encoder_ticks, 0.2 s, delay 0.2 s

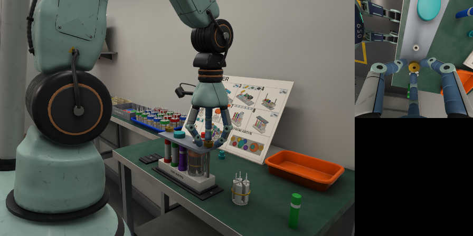R joints 6 -3 135 1 38 10, 290 -30 144, 0 0 -100, 96 -28 0, 34, tips 0 -25 147, 21 12 146, -22 12 147. Torso joints 232. Base. Camera -169 -441 360, 63 73 -25, 76 -65 0
2113,2013,3584,2064,2482,2157,34,0,-25,147,21,12,146,-22,12,147,232,0,0,2048

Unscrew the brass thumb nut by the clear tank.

2115,2015,3582,2070,2485,2741,34,0,-26,147,21,13,147,-22,13,147,232,0,0,2048
